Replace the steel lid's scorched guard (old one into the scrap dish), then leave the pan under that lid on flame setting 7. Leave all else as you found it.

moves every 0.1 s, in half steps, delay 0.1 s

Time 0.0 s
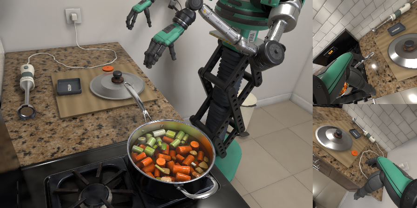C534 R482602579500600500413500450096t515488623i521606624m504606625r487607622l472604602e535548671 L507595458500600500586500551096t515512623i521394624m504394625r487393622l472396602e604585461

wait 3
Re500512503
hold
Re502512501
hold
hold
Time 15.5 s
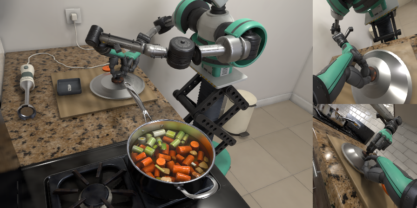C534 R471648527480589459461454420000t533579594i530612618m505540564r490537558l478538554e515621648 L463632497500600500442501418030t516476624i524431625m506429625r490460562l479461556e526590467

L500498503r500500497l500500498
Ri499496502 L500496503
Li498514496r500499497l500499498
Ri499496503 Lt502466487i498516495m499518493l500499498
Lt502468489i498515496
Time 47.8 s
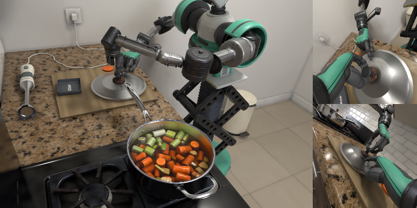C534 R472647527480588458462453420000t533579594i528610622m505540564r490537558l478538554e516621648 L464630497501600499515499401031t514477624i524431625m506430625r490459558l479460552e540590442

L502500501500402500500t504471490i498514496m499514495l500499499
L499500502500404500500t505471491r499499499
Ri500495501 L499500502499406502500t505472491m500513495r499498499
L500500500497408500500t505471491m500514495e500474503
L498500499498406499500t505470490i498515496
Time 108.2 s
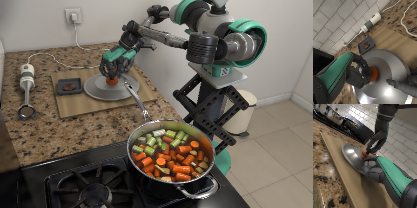C534 R465647526480589458462454420000t533578595i529610621m505540564r490537559l478537554e504604647 L456631495500600499596500526031t515476624i524430625m505430625r490458557l478458551e541575443

L500498503503596500500t501471491i498516496
L500498503503592500500t501473491m499515495
L500498503503592500500t502473492i498515496m499514495
L502498501503594500500t502474492i498514496e483536514
Ri498496501 L500498500502598501500m500513495
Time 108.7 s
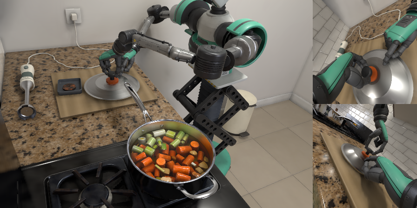C534 R465647526480589458462453420000t533578595i529609622m505540564r490537559l478537554e504604647 L456631495500600500581500441031t513477624i524431625m506430625r490457556l478458551e546584436

L500498500500604500500t503475492i498513496
Ri498497501 L500498500500606500500t503474492
L500498503502604501500e433496592
L502498501502586501500t503471491i498515496m500514495
L502496501500564500500t502477494i498512497m500511496
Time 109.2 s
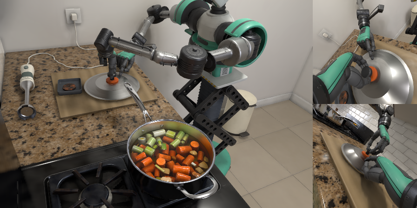C534 R465647526480589458462454420000t533578595i529610621m505540564r490537559l478537554e504604647 L456631495500600500509500400031t514477624i524431625m506430625r490457556l478458551e533590452

L502496501497536500500t501492499i499504499m500504499
L502496501497514500500t500501500i500499500m500499500
Li500498500m500498500
Lt500500499i500498500m500498500
Ri500497501 Lt500501500i500497500m500497500
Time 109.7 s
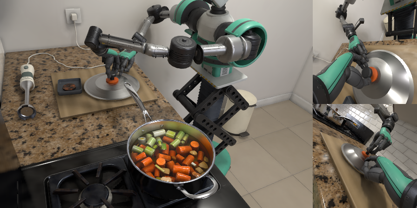C534 R465647526480589458462454420000t533578595i528610621m505540564r490537559l478537554e504604647 L456631496500600501469501405036t514480625i524430625m506429625r490457556l478458551e526588464

Lt500502500i500497500m500497500
Lm500498500
L498502499500494500500t500503500i500497500m500497500r500501501l500500501
L498502499500462500500t501503500i500496500m500496500r500502504l500502503e526502444
Ri500496502 L498500499500428500500t501502500m500497500r500501503l501503504
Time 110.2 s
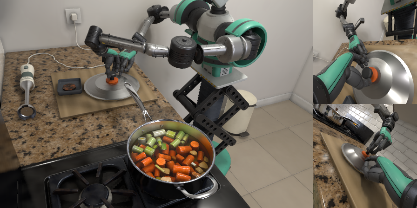C534 R465647526480589458462454420000t533578595i528610621m505540564r490537559l478537554e504604647 L456631496500600500471500404042t514483624i524426625m506425625r490457556l478458551e527588464

Ri500495502 L503500497500404500500t501500500r500501506l500501504
L503500500500394500500l500500503e571492403
L502498501502394501500l500500503
L500498503502400501500r500500502
L499500502502406501500r500500502e536450470
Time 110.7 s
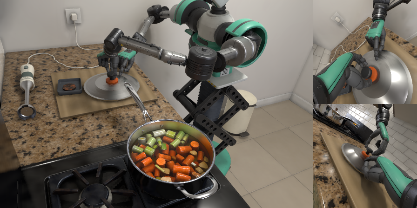C534 R465647526480589458461454420000t533578595i529610621m505540564r490537559l478537554e504604647 L456631495501600499552499415047t515484624i524422625m506422625r490459563l478460557e542586440

L499500502500408500500r500500502l501500501
L500500500500408500500
L499500502500406500500r500501501l500500501e489470517
L499498502500404500500l500501501
L497498500499398502500
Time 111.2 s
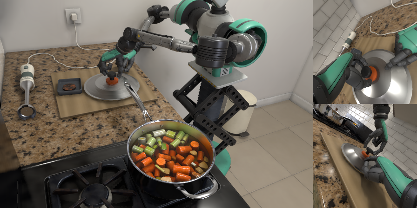C534 R465647526480589458461454420000t533578595i529610621m505540564r490537559l478537554e504604647 L456631496501600500599499484047t515484624i524422625m506422625r490459566l479460559e546574438

Ri500494502 L497500500499392502500e453474562
L498500499498388499500
L498498499498386499500
Ri499495501 L500502500498386499500e443510593
L500500500498388499500t500498500i500502500m500502500
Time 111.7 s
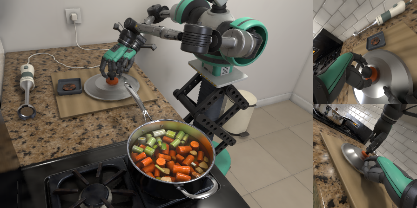C534 R465647526480589458462454420000t533578595i529610621m505540564r490537559l478537554e504603647 L456631495499600501567500574047t515484624i524422625m506422625r490460566l478461560e534571454

L500500503500388497500t501493499i500503500m500503499
L500496503500390497500t500498500i500501500m500502500
Ri499494502 L504504501500398497500t500496500i500505500m500505500e472530602
Ri499493502 L506506500500410497500t500497500i500505500e483510604
L502500501500444500500t500496500i500505500m500505500
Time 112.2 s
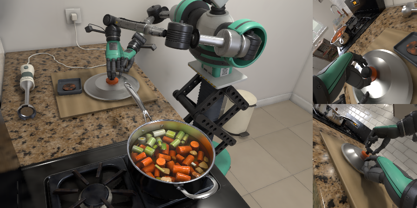C534 R465647526480589458461454420000t533578595i529610621m505540564r490537559l478537554e504604647 L456631495500600500473500596039t515480624i524425625m506426625r490460566l478461560e523578480

Lt500501500i500505500m500505500
Ri499493503 L500498500500496500500t501493499i499505499m500505499
Ri499493503 Lt502476494i498512497m500512496r500500498l501499498
Lt505461485i497518494m499517492r500500497
Ri500495502 L500498500500504500500t505459483i497520493m499519491r500500497l501500497
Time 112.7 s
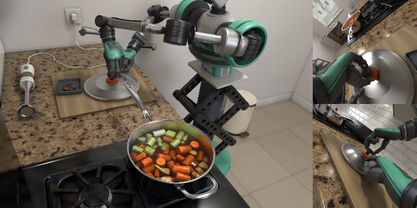C534 R465647526480589458461454420000t533578595i528609622m505540564r490537559l478537554e504604647 L456631495500600500449500586034t515479624i524430626m506430626r490460566l479461559e522578489

Ri500496502 L501498498500522500500t505458483i497523493m499522491r500500497l500500498
L501498498501546498500t505459483r500500497l500500498e506490443
L500498500501574498500t504459482i498523492r500500497l500500498e513496417
Ri500496501 L500498500500594500500t503459482m501520491r500500497l501499498
L500498500502604501500
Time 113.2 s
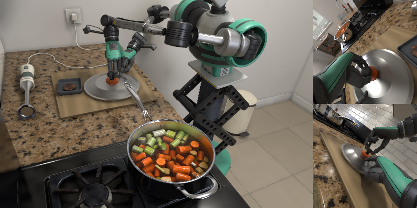C534 R465647526480589458462453420000t533578595i529610622m505540564r490537559l478537554e504604647 L456631495500600500480500598030t517476624i523430626m504431625r490460561l479460555e523577478

L499498502502606501500t502459482r500499497l500499498
L500498503500604500500e542496410
L503498503500604500500
L503498503500606500500r499499499l500499499
L503498503500606500500e552510426
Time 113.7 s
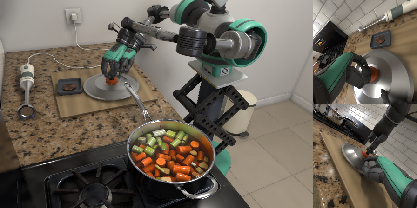C534 R465647526480589458461454420000t533578595i529610622m505540564r490537559l478537554e504604647 L456631495500600500570500572030t516476624i524430625m506431625r490459557l479459552e534574453

L503498503501606498500
L503498503503606500500t502459482r500498499l500500499e544520448
L503498503503600500500
L502498501503594500500
L500498503503594500500
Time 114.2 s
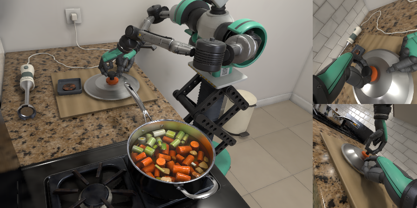C534 R465647526480588458462453420000t533578595i530609622m505540564r490537559l478537554e504604647 L456631495500600499598500483030t516476624i524430625m506430625r490457556l478458551e546578437

L500496503503594500500
Ri498497501 L502496501500596500500e478534520
L502496501500600500500
L502496501502598501500t497460482i498524492
L502496501502584501500
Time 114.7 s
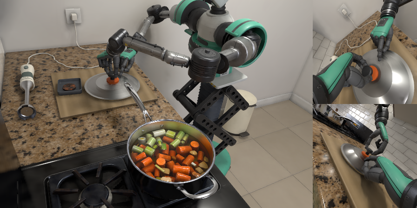C534 R465647526480589458462453420000t533578595i530610621m505540564r490537559l478537554e504604647 L456631495500600499558499419030t521476624i523429625m505432625r490457556l478458551e542588441

Ri497496502 L503496500502560501500t495460482
Ri497495502 L503496500500530500500
L503496500500510500500t494460482
hold
hold
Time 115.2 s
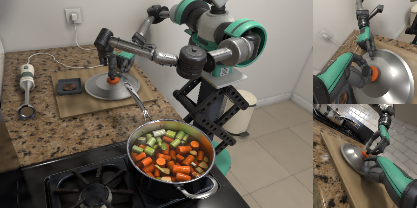C534 R465647526480589458462454420000t533578595i529611621m505540564r490537559l478537554e504604647 L456631496500600500508500400030t519476624i524429625m505431625r490457556l478458551e534591450

L503496500500526500500
Ri497494502 L504496498500550500500
L504496501500558500500t495460483
L504496501500556500500
L504496501500538500500
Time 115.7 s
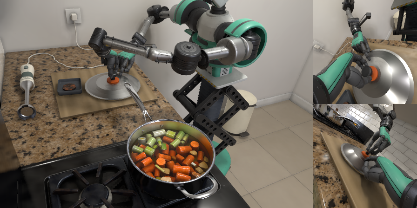C534 R465647526480589458462454420000t533578595i529610621m505540564r490537559l478537554e504604647 L456631496500600501486501401030t518476624i524430625m505431625r490457556l478458551e529590459

hold
hold
hold
Ri499494502 Lt496478493i498512497m501511496
Lt501500500i500499500m500501500
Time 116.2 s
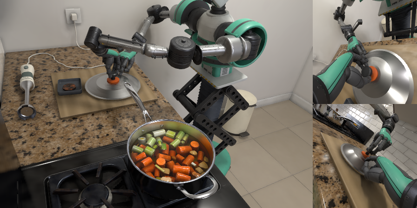C534 R465647525480589458462453420000t533578595i528610621m505540564r490537559l478537554e504604647 L457631496500600501465501406030t516476624i524430625m505431625r490457556l478458551e526589466

Lt501501500m500499500
Lt500501500i500498500m500499500
Lt500501500i500498500m500498500
Lt500501500i500497500m500498500
Lt500506499i500495500m500494499r500501504l500501503
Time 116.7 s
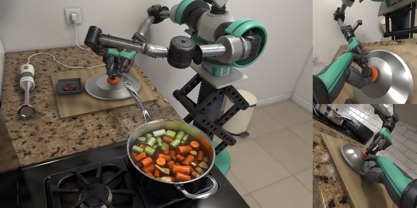C534 R465647526480589458462454420000t533578595i529610621m505540564r490537559l478537554e504604647 L457631496500600501465501406037t517480625i524427626m505428626r490457556l478458551e526589466

Lt499504500i500498500m501495499
Lt499501500i499500500m501499500r500502507l501502506
Lt499499500
L498500499499484502500t499501500i500498500m500499500r500499503l500500503e509496471
R499506502 L500500500497456500500r500500502l500500502
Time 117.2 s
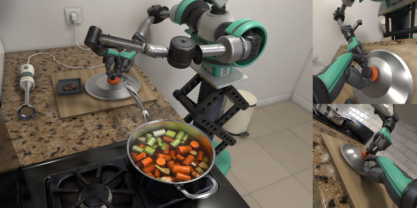C534 R465647526480589458462454420000t533578595i529610621m505540564r490537559l478537554e504604647 L457631496500600501466501406043t516483624i524425626m506424626r490459563l479461557e526589466

L503500500500430500500i500498500
R497508500 L504500501503412500500
L504500501502402501500r500501501l501500501e569496406
R499510502 L502500501500398500500
L500500503503406500500r500500501
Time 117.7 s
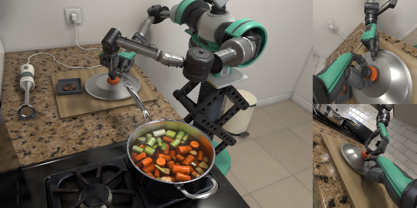C534 R465647526480588458462453420000t533578595i529610621m505540564r490537559l478537554e504604647 L458631496500600499538499407047t515484624i524422626m506422625r490460565l479461559e539590444

L497500503502418501500
R497510500i498492503 L499500502502442501500e520470483
L500498500502474501500
Ri498491503 L498500499
hold
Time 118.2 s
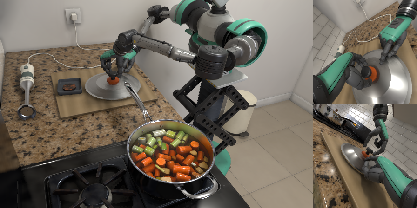C534 R465648526480588457462453420000t533578595i529612621m505540564r490537559l478537554e504604647 L458631496499600500579501439047t515484624i524422626m506422625r490460566l479461559e547583436

Ri498490503 Lt500494500i500506500m500506500
Lt500489500i500512500m500511500
Lt500488500i500513500m500512500
Ri499490504 Lt500489500i500502500m500499500
Lt501486497i499507498m500508497r500500499l500500499
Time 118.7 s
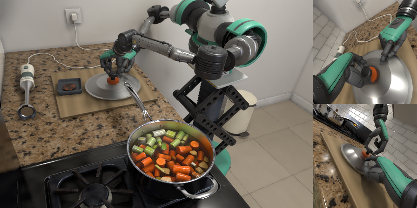C534 R465648526480588457462452421000t533578595i529611620m505540564r490537559l478537554e504604647 L457631497499600500579501439033t515478625i524430626m506428627r490460566l479461559e547583436

Ri498489504 Lt503470489i498516495m500516493r500500497l500500497
Lt505460481i497524492m499523490
Ri498489504 Li497523492r500500497l501500497
L498500499500508500500t504459482i496524492m500524491r500500497
L498500499500524500500r500500497l501499498
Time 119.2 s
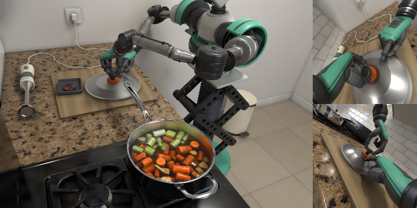C534 R465648526480588457462452421000t533578595i529611621m505540564r490537559l478537554e504604647 L458631496499600500579501438030t515475624i525431626m505428625r490460563l479461556e547583436

L498500499500544497500r500500497l500500498
Ri499488503 L500500500500562497500
L503500500500574500500i497525491r500499497l500500498
R499510502i498489503 L504500501500580500500t495458481m500520491l500499498
L506500502501572498500e459506549
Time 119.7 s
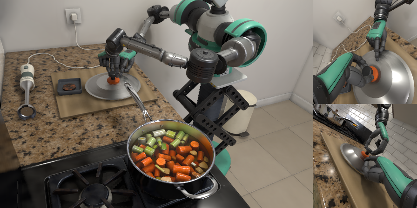C534 R465648525480588457462452421000t533578595i530610621m505540564r490537559l478537554e504604647 L457631496500600500540500408028t527475624i522430626m506432625r490459558l479460553e542589440

L506498502501558498500t488459481i500526491m500518492r499499499l500499499
L504498501500540500500t486460481l500499499
Ri496489503
L503498500t484460481r500499499
Ri495489504 L503498500501506498500t483460481i496523492
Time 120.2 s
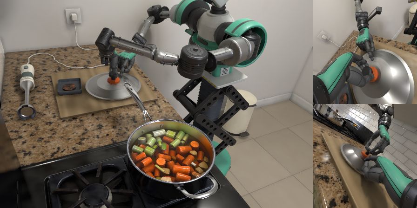C534 R466648525480588457463452420000t533578595i530610621m505540564r490537559l478537554e504604647 L457631496500600500507500400026t528474624i525431626m504433625r490458557l478459551e535590449

hold
hold
Lt492479494i499512497m501510497
Ri494488503 Lt501500500i501500500m500501500
Lt501501500i501499500m500499500
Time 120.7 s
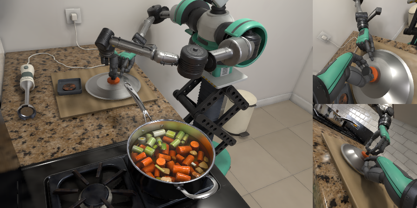C534 R466647525480588457463452420000t533578595i530610621m505540564r490537559l478537554e504604647 L457631496500600501506501400027t527474624i525431626m503432625r490458556l478459551e535590449

Lt500501500i500498500m501499500
Lt499501500i500498500m501499500
Lt500502500i500497500m500498500
Lt495507500i499494500m501493499r500500503l500500502
Lt492506500i499496500m502492499r500501504l500501503
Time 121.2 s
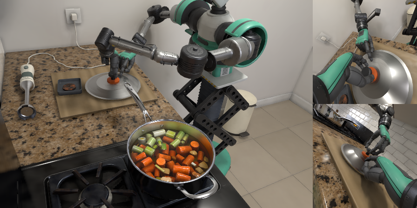C534 R466647525480588457463452420000t533578595i528610621m505540564r490537559l478537554e504604647 L458631496500600501504501400034t528477624i525427626m503428626r490458556l478459551e534590450

Lt491504500m502495499r500503504l501502506
Ri497488504 Lt493501500m502501500r500501505
Ri498488504 L498500499498482499500t495503500i499498499m501500500r500500504l500500503
L500502500498452499500r500499503l500500502
L501502498499426502500i500498500r500500502e549490439
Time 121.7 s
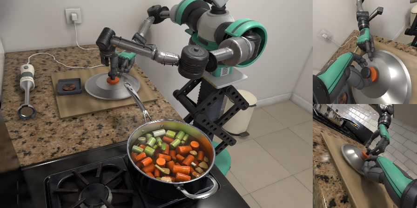C534 R465648526480588457462452421000t533578595i527610621m505540564r490537559l478537554e504604647 L458631496501600500514500401045t516484624i524423625m506422625r490459563l478460558e535590449

Ri499488504 L501500498499410502500r500500502
L500498500502404501500l500500501
L500500503503406500500r500500501e536452470
L499502502501410498500t500498500i500502500m500499500
Ri499488504 L497500500500416500500t500493500i500507500
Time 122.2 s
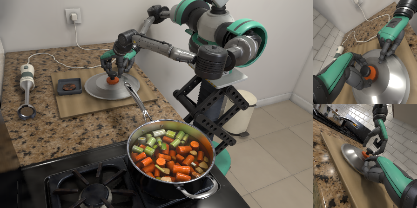C534 R465647526480588457462452421000t533578595i528610621m505540564r490537559l478537554e504604647 L458631496500600500582500443048t515485624i524422625m506421625r490459566l478460559e547583436

L497500500500422500500t500488500i500512500
Ri500488504 L498500499500446500500t500489500i499500500
L498500496t500490500
Ri499488504 L498500493500494500500t500497499i498507499m500504500
L498500496t501486495i499516497m500510498r500500497l501500498
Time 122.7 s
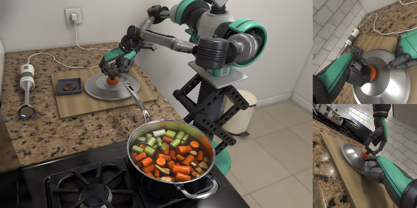C534 R465648526480588457462453421000t533578595i529612621m505540564r490537559l478537554e504604647 L458631497500600500599500487035t516472625i524424626m506420625r490459566l478460559e547575437

Lt502475490i498522495m499515496
R499508502 Lt503466485i497524493m499518495r500500497l501500497
R499496504i498487504 L498500499t503464484i497524493r500500497
R496480507 L497500497t503462482i496526492m500519494r500500497l500500498
R489458522508504496500i498488503 L495500496r500500497l500500498
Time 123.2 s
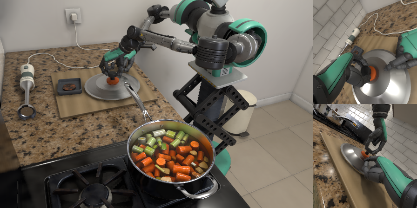C534 R465646526480588458462453420000t533578595i529607623m505540564r490537559l478537554e504604647 L458631496500600500599500487030t516472624i525428626m506425625r490460562l479460556e546575437

R481436539511510493500 L494500498r500500497l500499498
R473436553515516492500i501506498
R466452565519522490500i501510497 Lr500499497l500499498
R462464570522526487500i501510497 L500488500
R462468567522526487500 L500474500
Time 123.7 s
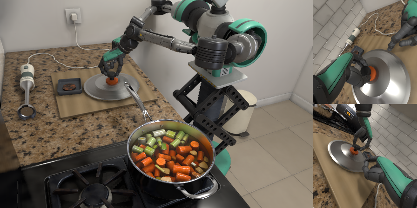C534 R458633540482594472447467422000t533578595i528606623m505540564r490537559l478537554e508593652 L457631496500600500599500487030t516472624i523428626m506425625r490459557l479459553e546576437

R472474552516520490500 L500448500r499499499l500499498
R483480536511514493500 L502426501
R492490519 L502404501500498500500e504458508
L502392501e504450514
L503386497500498500500
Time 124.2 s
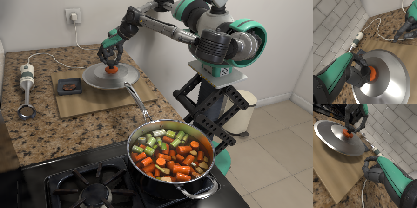C534 R453628551486598484435479427000t533578595i529609622m505540564r490537559l478537554e510589654 L457613496500600500599500488030t514472624i523429626m506425625r490458556l478458551e547570438

L505390491
L517414462500498500500
L531444429
R501498498 L542472407500498500500e560502454
L542490400e567510452
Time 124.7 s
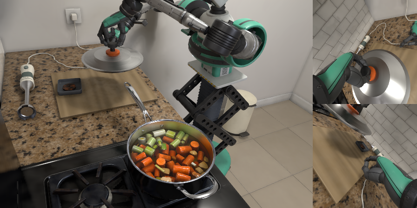C534 R453628551486598484435479427000t533578595i529609622m505540564r490537559l478537554e510589654 L461592486500600500599500490030t514472624i523429626m506424625r490458556l478458551e552563437

L545498400e571518453
R502500501 L544500401e566524459
L544498401500498500500e562522466
L542498400e563518472
L544498398
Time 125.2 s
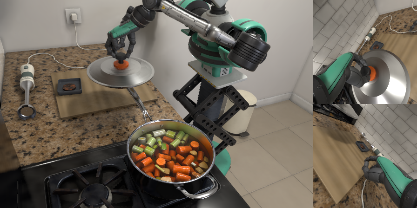C534 R453628551486598484435479427000t533578595i529609622m505540564r490537559l478537554e510589654 L473592458500600501600500491030t514472624i523429626m506424625r490458556l478458551e571567425

L545496400
L544498401498498499500
L542496400
L542498400
L544498401e541510495
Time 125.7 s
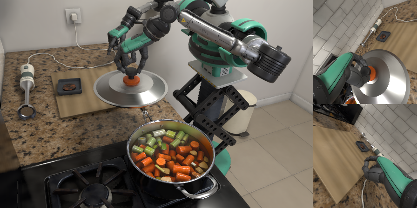C534 R453628551486598484435479427000t533578595i529609622m505540564r490537559l478537554e510588654 L485593430500600500600500492030t514472624i523429626m506424625r490458556l478458551e586573420

L544498401e537508497
L544498401499498502500e531508497
L542500400
L542504400
L543510403
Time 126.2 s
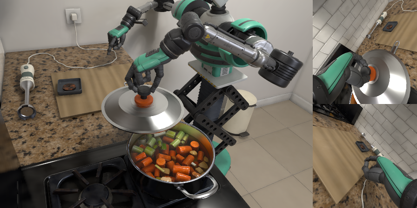C534 R453628551486598484435479427000t533578595i529609622m505540564r490537559l478537554e510588654 L497593403499600500600501493030t514472624i523429626m506424625r490458556l478458551e595576419

L543512403500498500500
L541514404
L540516409
L531512429
Re500502500 L521506453e492492501
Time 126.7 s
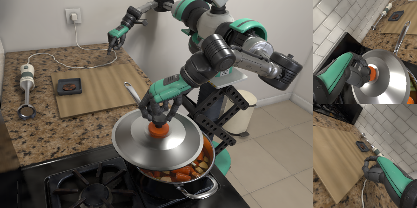C534 R453628551486598484435479427000t533578595i529609622m505540564r490537559l478537554e510588654 L508598377500600501600500494030t514472624i523429626m506424625r490458556l478458551e596578418

L510498479
L502494494
hold
hold
Lt507462481i498525492r500499500
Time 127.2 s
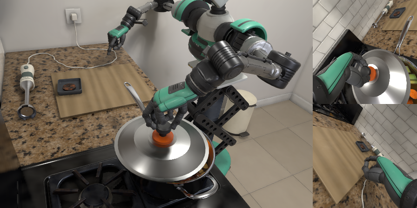C534 R453628551486598484435479427000t533578595i529609622m505540564r490537559l478537554e510589654 L510599372500600500600500494030t514472624i523429626m506424625r490458556l478458551e594577418

hold
hold
hold
hold
L502496504
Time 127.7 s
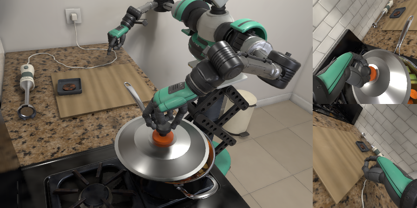C534 R453628551486598484435479427000t533578595i529609622m505540564r490537559l478537554e510589654 L510599372500600500600500494029t515472624i526429626m506424625r490457556l478458551e594577418

hold
hold
hold
L509500511
L522504521
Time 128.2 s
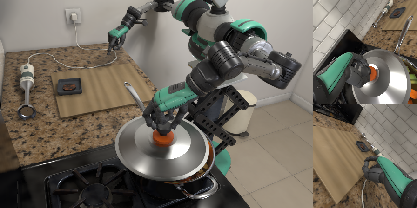C534 R453628551486598484435479427000t533578595i529609622m505540564r490537559l478537554e510589654 L510599373500600500600500494029t515472624i526429626m506424625r490457556l478458551e595578418

L532508527
L535512527
L524516521
L512518510
L502516504
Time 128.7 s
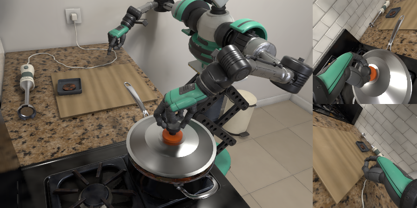C534 R453628551486598484435479427000t533578595i529609622m505540564r490537559l478537554e510589654 L517604378500600500600500494030t515472624i526429626m506425625r490457556l478458551e606581419

L499514502t507462481
L502512501
L502510501
L502504501
hold
